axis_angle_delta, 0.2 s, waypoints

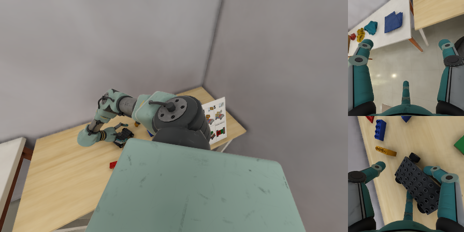R 454 -436 48, -28 -61 -74, 28 68 -67, 89, tips 0 -57 147, 38 30 147, -38 35 146. L 347 465 495, 66 -35 -66, -56 -82 -12, 142, tips 0 82 147, 71 -41 147, -71 -41 147. Base. Head -80 51. Camera 37 -73 762, 11 -62 -78, -98 -17 0

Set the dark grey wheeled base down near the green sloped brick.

right position: -0.1 -0.1 -0.1; rotation: -0.95 0.20 0.23 0.3; gripper: 9.1; thumb: 0.0 0.0 0.0; index: 0.1 0.1 0.0; middle: -0.3 0.1 0.0
left position: 0.0 0.0 0.0; rotation: 0.43 -0.83 0.36 0.1
base: 0.0 0.0 0.0
head: 0.1 0.0
